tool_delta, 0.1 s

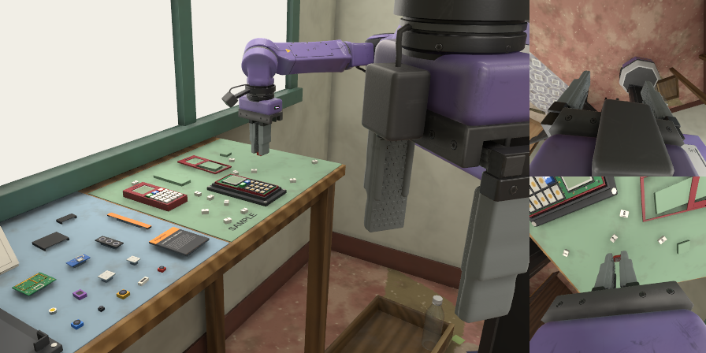R -9 378 1118, 0 100 1, -77 0 64, 13. L 103 157 270, 0 100 0, -29 0 96, 94. Base. Camera 432, 0 37 93, 100 -1 0

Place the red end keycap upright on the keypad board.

R533480500500500438497 L500500500 B500500500
